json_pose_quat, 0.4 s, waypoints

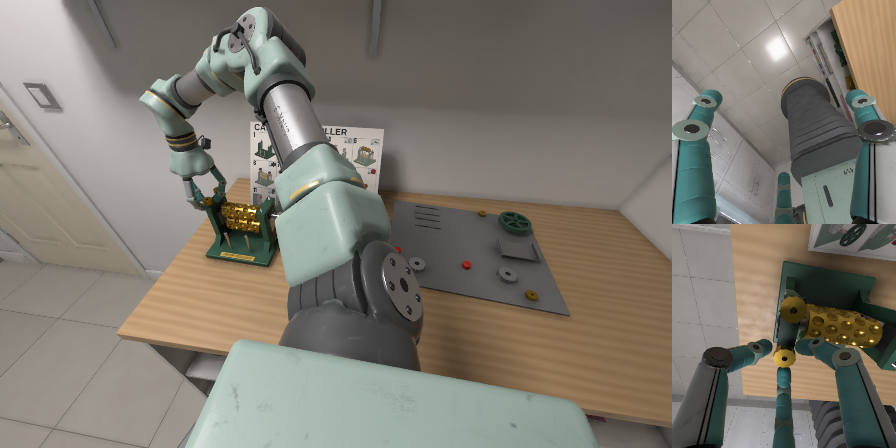R 472 -568 165, 0 1 -100, -93 37 1, 32, tips 0 -24 146, 21 12 147, -21 12 147. L 452 11 433, 0 0 -100, 0 -100 0, 142, tips 0 82 147, 71 -41 147, -71 -41 147. Base. Head -80 42. Camera 41 -85 581, 13 -73 -67, -98 -18 0
{"right": {"position": [0.472, -0.568, 0.165], "rotation": [0.002, -0.560, 0.829, 0.005], "gripper": 0.032, "thumb": [0.000, -0.024, 0.146], "index": [0.021, 0.012, 0.147], "middle": [-0.021, 0.012, 0.147]}, "left": {"position": [0.452, 0.011, 0.433], "rotation": [0.001, -1.000, 0.000, 0.001], "gripper": 0.142, "thumb": [0.000, 0.082, 0.147], "index": [0.071, -0.041, 0.147], "middle": [-0.071, -0.041, 0.147]}, "base": [0.000, 0.000, 0.000], "head": [-1.394, 0.734]}

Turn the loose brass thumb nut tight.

{"right": {"position": [0.472, -0.569, 0.166], "rotation": [0.002, -0.919, 0.395, 0.002]}, "head": [-1.392, 0.734]}
